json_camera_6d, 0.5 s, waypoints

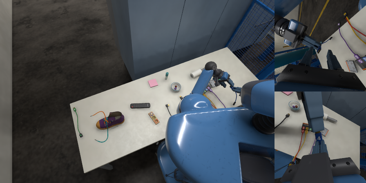R 728 -16 1154, -33 -21 92, 55 -83 0, 6. L 672 -48 1140, 76 54 36, -48 8 87, 47. Base. Camera 1250, -4 -49 -87
{"right": {"position": [0.728, -0.016, 1.154], "rotation": [-0.767, -0.508, -0.391, 0.551, -0.834, 0.002], "gripper": 0.006}, "left": {"position": [0.672, -0.048, 1.140], "rotation": [-0.441, 0.838, -0.321, -0.479, 0.083, 0.874], "gripper": 0.047}, "base": [0.000, 0.000, 0.000]}

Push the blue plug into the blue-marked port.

{"right": {"position": [0.699, -0.030, 1.145], "rotation": [-0.764, -0.533, -0.365, 0.539, -0.837, 0.094], "gripper": 0.000}, "left": {"position": [0.672, -0.048, 1.139], "rotation": [0.210, 0.327, -0.921, -0.611, 0.780, 0.138], "gripper": 0.047}, "base": [0.000, 0.000, 0.000]}
